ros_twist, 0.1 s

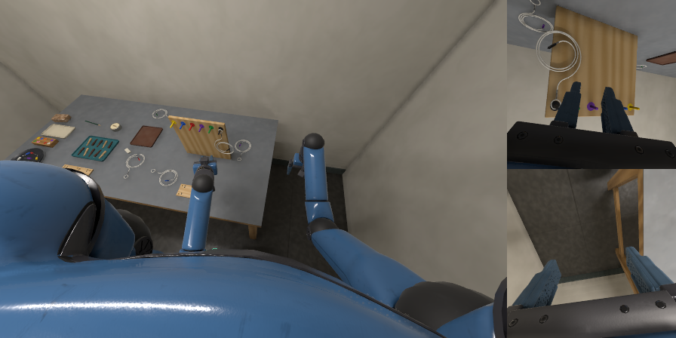R 555 -120 182, 0 0 -100, 0 100 0, 94. L 509 326 235, 80 34 -50, -35 93 9, 32. Base. Camera 97 14 894, 52 11 -85, 20 -98 0

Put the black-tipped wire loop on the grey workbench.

right_twist: {linear: {x: 0.000, y: 0.000, z: 0.000}, angular: {x: 0.00, y: 0.00, z: 0.00}}
right_gripper: {position: 0.094}
left_twist: {linear: {x: 0.000, y: 0.000, z: 0.000}, angular: {x: 0.00, y: 0.00, z: 0.00}}
left_gripper: {position: 0.032}
cmd_vel: {linear: {x: -0.058, y: 0.200}, angular: {z: -0.37}}
